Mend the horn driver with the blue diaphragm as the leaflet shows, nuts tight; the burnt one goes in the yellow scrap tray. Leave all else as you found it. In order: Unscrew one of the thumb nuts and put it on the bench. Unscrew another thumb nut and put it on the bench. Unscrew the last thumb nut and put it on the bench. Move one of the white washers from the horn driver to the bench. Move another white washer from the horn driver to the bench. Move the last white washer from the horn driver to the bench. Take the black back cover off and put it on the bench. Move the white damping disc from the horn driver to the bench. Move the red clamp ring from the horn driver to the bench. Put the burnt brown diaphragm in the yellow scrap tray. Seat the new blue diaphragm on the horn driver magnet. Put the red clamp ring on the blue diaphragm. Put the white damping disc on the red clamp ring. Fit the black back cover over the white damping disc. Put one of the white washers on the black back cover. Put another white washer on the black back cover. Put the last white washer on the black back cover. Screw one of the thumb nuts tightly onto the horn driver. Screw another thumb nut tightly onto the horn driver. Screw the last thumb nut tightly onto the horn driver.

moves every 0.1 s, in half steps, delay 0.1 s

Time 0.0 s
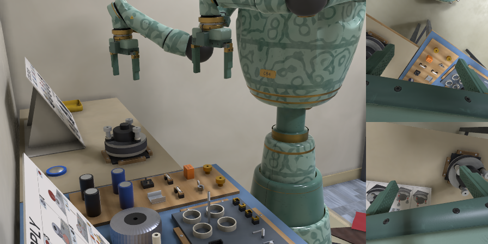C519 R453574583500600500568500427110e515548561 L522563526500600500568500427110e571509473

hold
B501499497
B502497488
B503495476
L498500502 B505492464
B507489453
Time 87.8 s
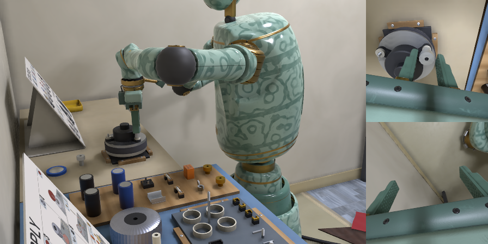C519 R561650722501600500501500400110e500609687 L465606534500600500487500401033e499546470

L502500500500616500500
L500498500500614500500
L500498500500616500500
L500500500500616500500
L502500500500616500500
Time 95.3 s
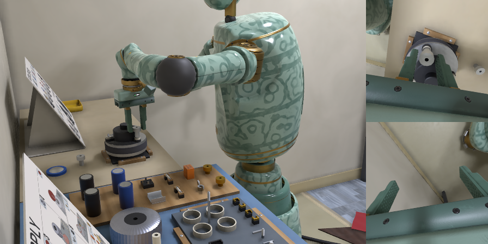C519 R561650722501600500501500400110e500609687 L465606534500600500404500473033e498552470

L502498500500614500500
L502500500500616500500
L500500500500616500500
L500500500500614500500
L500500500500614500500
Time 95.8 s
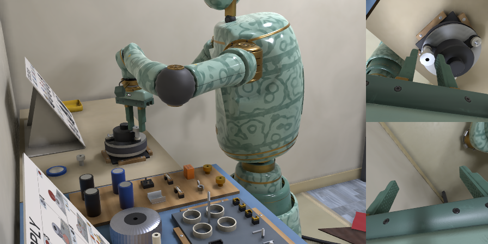C519 R561650722501600500501500400110e500609687 L465606534500600499429500570033e498557470

L502500500502616500500
L502498500502616500500
L502498500500616500500
L500500500500614500500
L500500500500614500500
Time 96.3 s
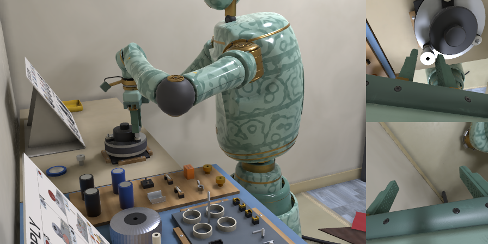C519 R561650722501600500501500400110e500609687 L465606534500600500527500596033e498564471

L500500500500614500500
L500500500500616500500e498536508
L502500500502616500500
L502500500502608500500
L500498500500568500500
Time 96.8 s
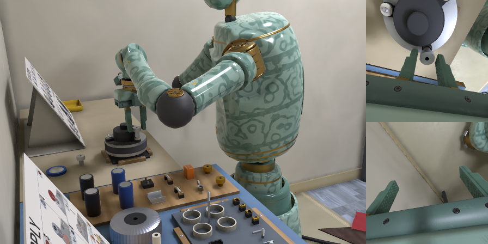C519 R561650722501600500501500400110e500609687 L465606534500600500597500526033e498572473

L500498500
hold
hold
L500500500500500500500
L500500500500500500467
hold
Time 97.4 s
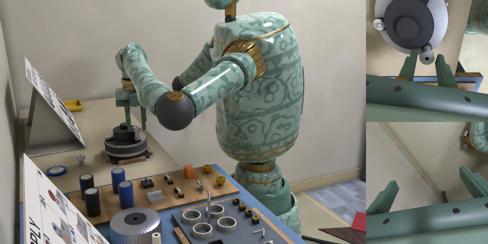C519 R561650722501600500501500400110e500609687 L465606534500600500599500515027e497573473

hold
hold
L502500500500492500500
L502500500500454500500
L502500500500410500500
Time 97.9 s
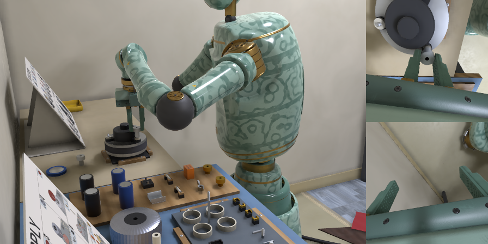C519 R561650722501600500501500400110e500609687 L465606534500600500596500528023e497571473

L502500500500388500500
L500500500500384500500
L500500498498384500500
L500500498498384500500
L500500498498384500500
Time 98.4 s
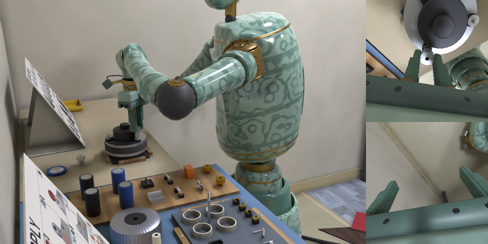C519 R561650722501600500501500400110e500609687 L465606534500600500524500597023e498563471

L500500498498384500500e500480496
L500500498498384500500
L500500498498384500500
L500500498498386500500
L500500496498386500500
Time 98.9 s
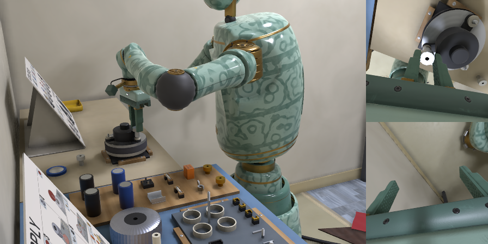C519 R561650722501600500501500400110e500609687 L465606534499600500427499569023e498557470

L500500496498384500500
L500500496498384500500
L500500496498384498500
L500500496498384498500
L502500496498384500500
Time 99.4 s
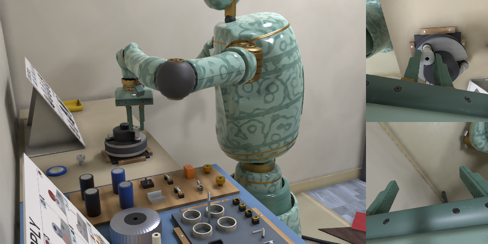C519 R561650722501600500501500400110e500609687 L465606534499600500404499471023e498551470

L502500496498384500500
L502500496498384500500
L502500496498384500500
L502500498500384500500
L502500498500384500500
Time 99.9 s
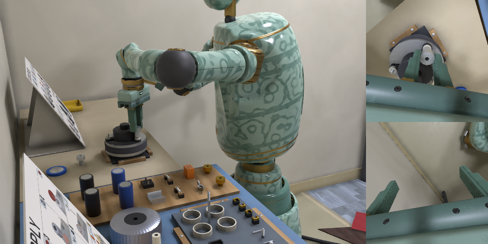C519 R561650722501600500501500400110e500609687 L465606534499600500479500402023e499545470

L502500498498386498500
L502500498498386498500
L502500498500386500500
L502500498498392500500
L502500498498430500500
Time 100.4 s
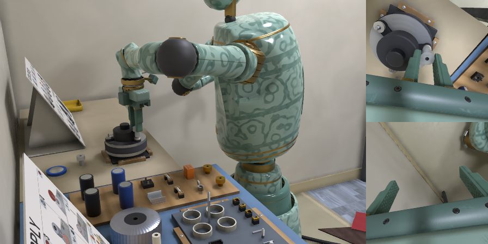C519 R561650722501600500501500400110e500609687 L465606534500600500573500432023e499539471

hold
hold
hold
L502500500500500500510
hold
hold
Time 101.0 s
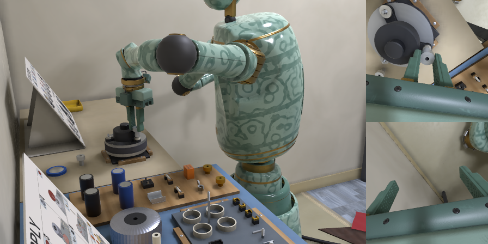C519 R561650722501600500501500400110e500609687 L465606534500600500581500441033e499539471

hold
L500498500500526500500
L500498500500570500500
L500500500500602500500
L502500500500614500500
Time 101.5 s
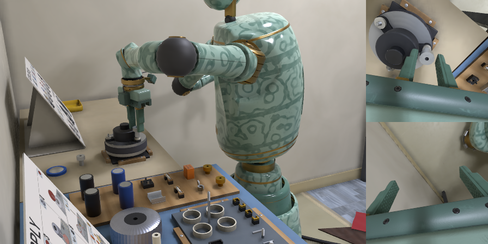C519 R561650722501600500501500400110e500609687 L465606534500600500549500413033e499541471

L502500500500616500500
L500500500500616500500
L500500500500616500500
L500498500500616500500
L500498500500616500500
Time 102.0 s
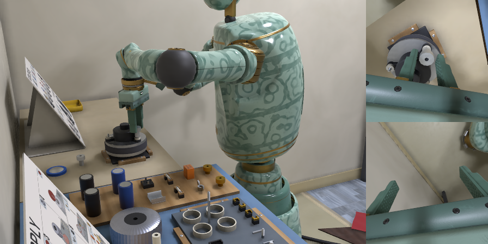C519 R561650722501600500501500400110e500609687 L465606534500600500447500415033e499547470

L500500500500616500500
L502500500500614500500
L502500498500614500500
L502500498500616500500
L500500500500616500500
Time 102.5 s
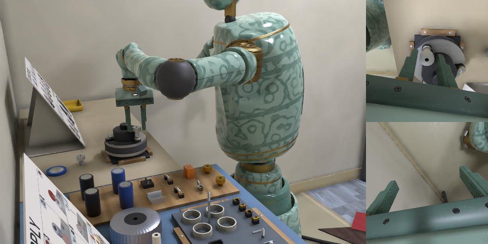C519 R561650722501600500501500400110e500609687 L465606533500600500400500504033e499553470

L500500502500616500500
L500500500500614500500
L502498500500614500500
L502498500500616500500
L502500500500616500500
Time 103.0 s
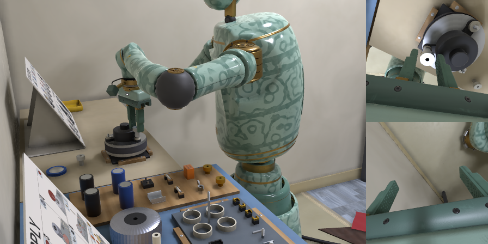C519 R561650722501600500501500400110e500609687 L465605534500600500455500589033e498559470

L500500500500616500500
L500500500500616500500
L502500500500614500500
L502500500500614500500
L500500500502614500500
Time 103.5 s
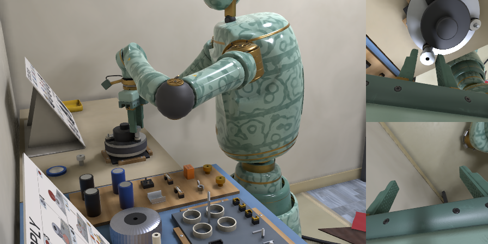C519 R561650722501600500501500400110e500609687 L465606534500600499555501584033e497566471

L500500500502616500500
L502500500500616500500e498534510
L502498500500590500500
L500498500500544500500
L500500498500512500500
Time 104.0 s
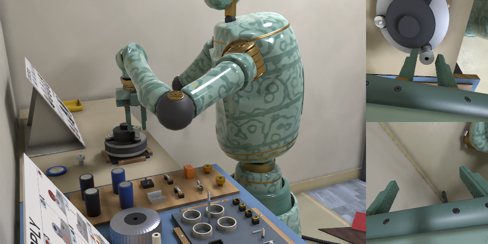C519 R561650722501600500501500400110e500609687 L465605534500600500599500516033e497572473

hold
hold
L502498500500498500467
hold
hold
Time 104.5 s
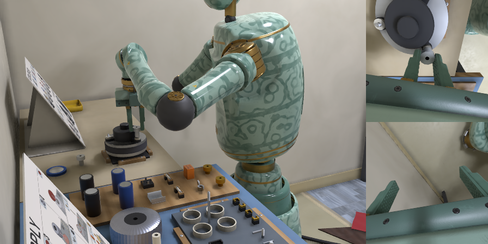C519 R561650722501600500501500400110e500609687 L465606533500600500599500515023e498572473

hold
L502500500500476500500
L502500502498430500500
L500500500498398500500
L500500500500386500500
L500500500500384500500
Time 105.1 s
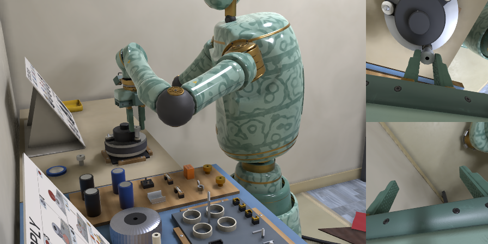C519 R561650722501600500501500400110e500609687 L465606533500600500577500563023e498567471

L500500500500384500500
L500500500498384500500
L498500500498384500500
L498500498500384500500
L498500498498384500500
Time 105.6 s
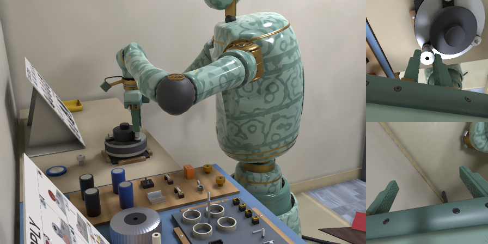C519 R561650722501600500501500400110e500609687 L465605534500600500483500598023e498560470

L498500498498384500500e500482498
L498500496498384500500
L498500496498384500500
L500500496498384500500
L500500496498386500500
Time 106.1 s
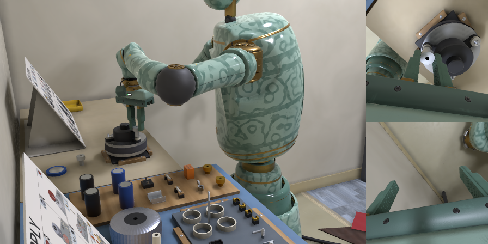C519 R561650722501600500501500400110e500609687 L465605534500600500405499533023e498554470

L500500496498386500500
L500500496498384500500
L502500496498384498500
L502500496498384498500
L502500496498384498500
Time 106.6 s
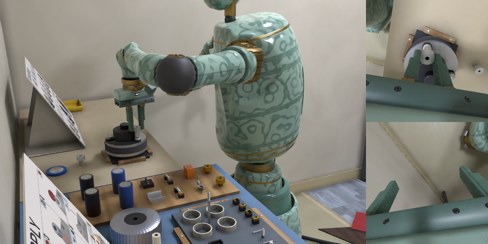C519 R561650722501600500501500400110e500609687 L464605534499600500425500434023e499548470

L504500496498384498500
L504500496498386500500
L504500498498386500500
L504500498500384498500
L504500498500384498500
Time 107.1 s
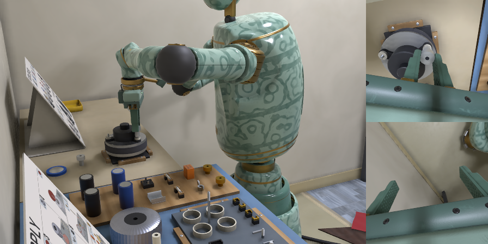C519 R561650722501600500501500400110e500609687 L464605534499600500521500402023e499542471

L504500500498386498500
L504500500498410500500
L504500500500454500500
hold
hold
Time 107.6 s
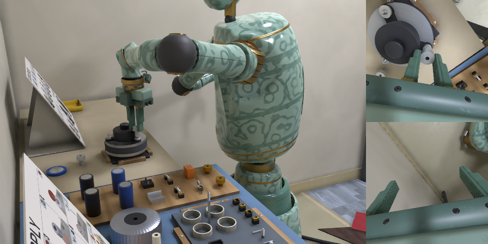C519 R561650722501600500501500400110e500609687 L465605534499600500581501441023e500538471

L502500500500502498510
hold
L502500500500508500500
L500500500500548500500
L500498500500590500500
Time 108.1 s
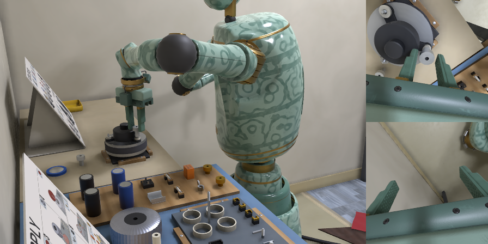C519 R561650722501600500501500400110e500609687 L465605534500600500579500439033e499539471

L500498500500614500500
L502500500500616500500
L502500500500618500500
L500500500500618500500
L500500500500618500500
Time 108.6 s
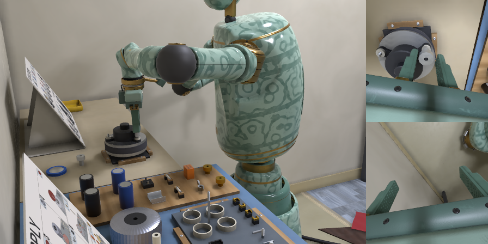C519 R561650722501600500501500400110e500609687 L465605534499600500485499401033e499545470

L500500500500616500500
L502498500500616498500
L502498500500618498500
L502500500500618500500
L500500500500618500500
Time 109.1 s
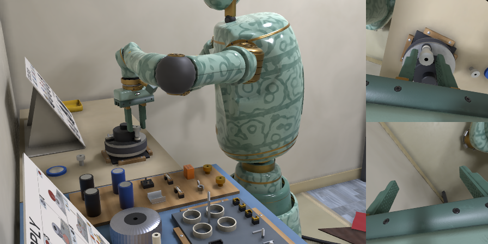C519 R561650722501600500501500400110e500609687 L465605534500600500406500465033e498551470

L500500500500616500500
L500500500500616500500
L502500500502616500500
L502498500502618500500
L502498500500616500500
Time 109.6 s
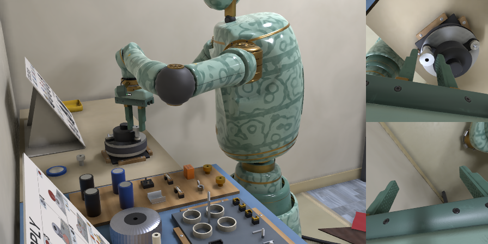C519 R561650722501600500501500400110e500609687 L465605534500600500425500566033e498558470

L500500500500616500500
L500500500500618500500
L502500500500616500500
L502500500500618500500
L500500500502608500500
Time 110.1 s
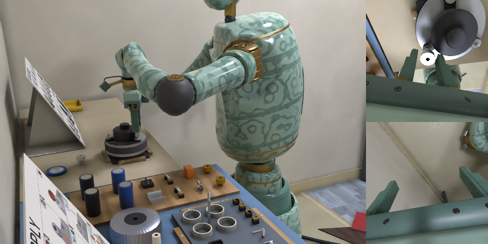C519 R561650722501600500501500400110e500609687 L465605533500600499521501598033e498564471

L500500500502568500500
L502498500500526500500
L502498500
hold
L500500500500498500467
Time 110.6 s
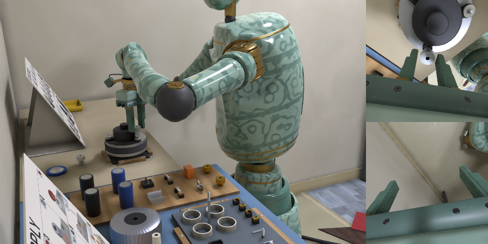C519 R561650722501600500501500400110e500609687 L465605533500600499560501580033e498566471

hold
hold
hold
L500500500500492500500
L500500500500456502500
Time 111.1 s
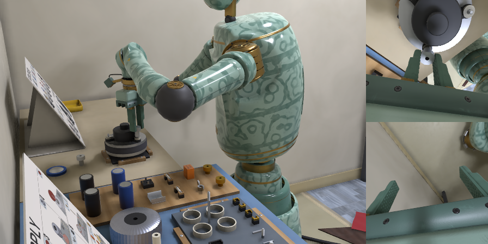C519 R561650722501600500501500400110e500609687 L465605534500600500559500581023e497566471

L500500500500414502500
L500500498500392500500
L500500498498390500500
L500500498498390500500
L500500498498388500500
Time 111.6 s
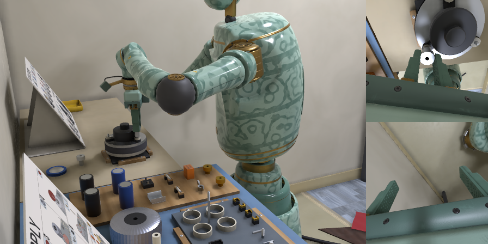C519 R561650722501600500501500400110e500609687 L465605534500600500481500598023e498560470

L498500498498388500500
L498500496498388500500
L500500496498388500500
L500500496498390500500
L500500496498390500500
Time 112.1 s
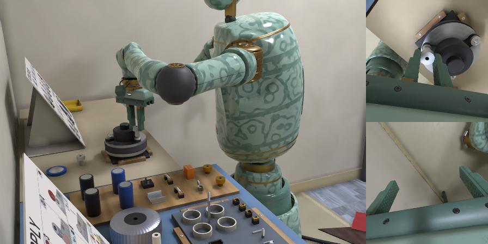C519 R561650722501600500501500400110e500609687 L465605534499600500406499535023e498554470

L500500496498388500500
L500500496498388500500
L500500496498388498500
L502500496498390498500
L502500496498390500500
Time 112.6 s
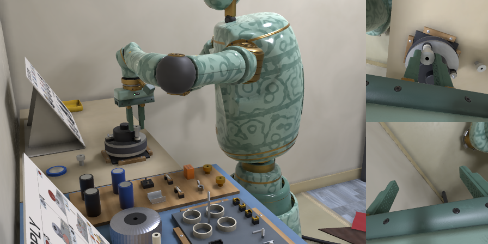C519 R561650722501600500501500400110e500609687 L465605534499600500421500439023e499548470

L502500496498388500500
L502500496498388500500
L502500496498388500500
L502500498498396500500
L502498498500434500500
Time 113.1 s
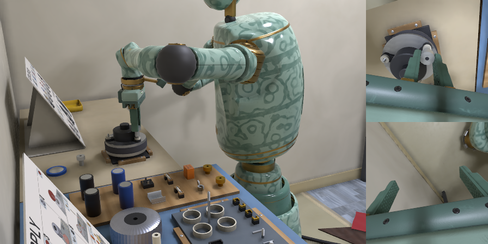C519 R561650722501600500501500400110e500609687 L464605534499600500510500401023e499542471

L502494498
hold
L502496500498500498500
hold
hold
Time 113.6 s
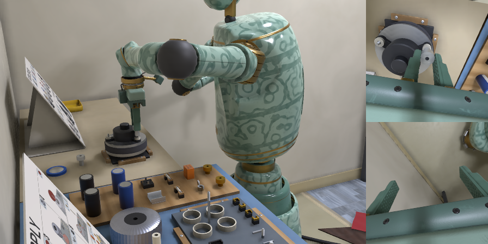C519 R561650722501600500501500400110e500609687 L465604534500600500530500404023e499541471

hold
hold
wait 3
L502478500
L498458496500502500500
L471454475500506500500
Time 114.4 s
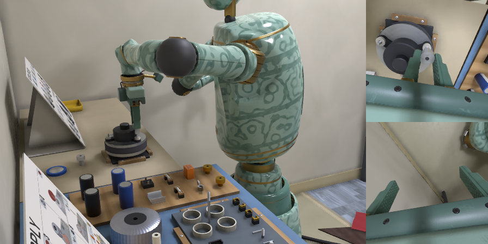C519 R561650722501600500501500400110e500609687 L464600533500600500529500404023e500539471

L440466455500512500500
L419482442500514500500
L413494436500514502500
L411502434500514502500
L411508434498516502500
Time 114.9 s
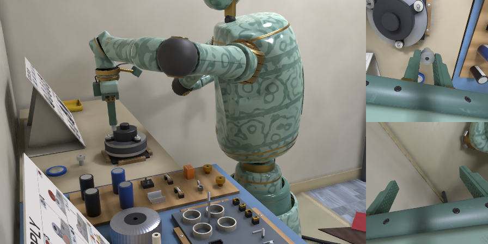C519 R561650722501600500501500400110e500609687 L445596519501600500517500402023e499541471

L411518436498516502500
L411526436498514502500
L417542440498514502500
L425558445498514504500
L442572457500514504500
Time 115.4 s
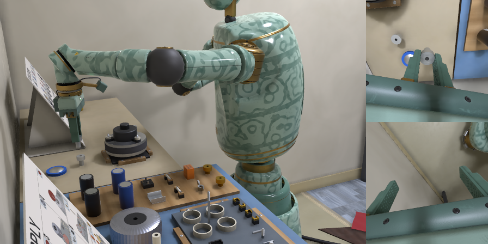C519 R561650722501600500501500400110e500609687 L425603504501600500505500400023e492546476

L459580470500514502500
L475578481498516502500
L488566493498516502500
L496548498500510502500
L500532500500506502500
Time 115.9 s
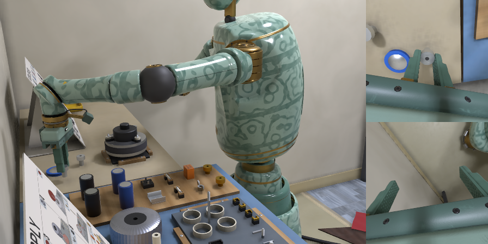C519 R561650722501600500501500400110e500609687 L417622498500600500492500400023e486559481

L500516500
hold
hold
hold
L500502500500500500517
hold
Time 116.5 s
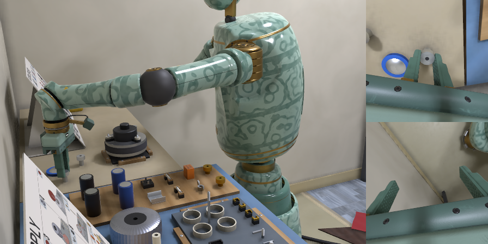C519 R561650722501600500501500400110e500609687 L417624497500600499491499400031e486559481

hold
hold
L502486502
L502468500
L504442506500512500500
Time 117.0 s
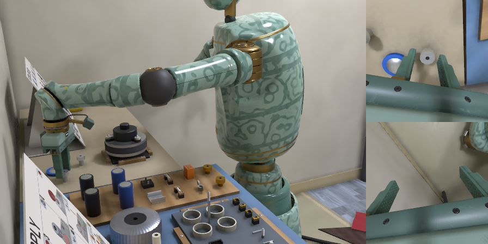C519 R561650722501600500501500400110e500609687 L417622498500600499491499400040e487558481

L511420516500534500500
L523414531500550500500
L538426550500556500500
L549444570500556498500
L558464580500556498500
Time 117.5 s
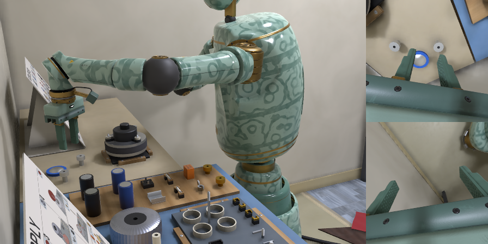C519 R561650722501600500501500400110e500609687 L424603508499600500452499413040e490551478

L562480585500556498500
L562490585500556498500
L562496587500556498500
L564500587500556498500
L564502589502556498500
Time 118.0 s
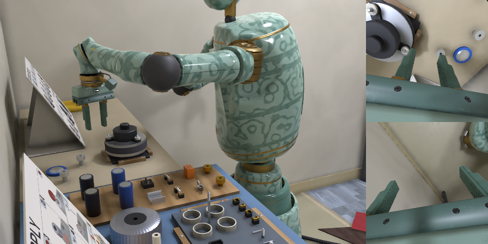C519 R561650722501600500501500400110e500609687 L439600530499600499415498447040e489549479

L562502587502556498500
L560502583500556498500
L556504578500556498500
L547508564502556498500
L536512550502556498500
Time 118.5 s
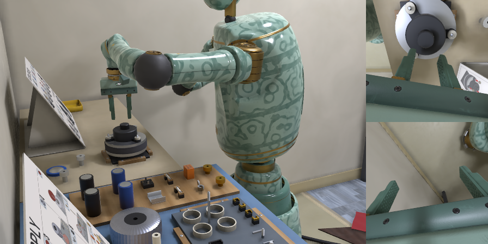C519 R561650722501600500501500400110e500609687 L454601551499600499400499496040e483551486

L523510533500542498500
L513504515500520500500
L504500504
hold
hold
